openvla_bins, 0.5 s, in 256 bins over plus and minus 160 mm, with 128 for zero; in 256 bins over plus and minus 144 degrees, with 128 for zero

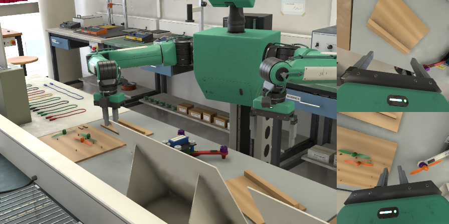R -218 43 1613, 4 94 33, 91 10 -39, 28. L 312 80 1270, 4 94 33, -79 -17 58, 110. Base. Camera 680, -4 -94 -33

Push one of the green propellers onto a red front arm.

58 117 193 129 143 133 65 128 128 128 128 128 128 255 128 128 128
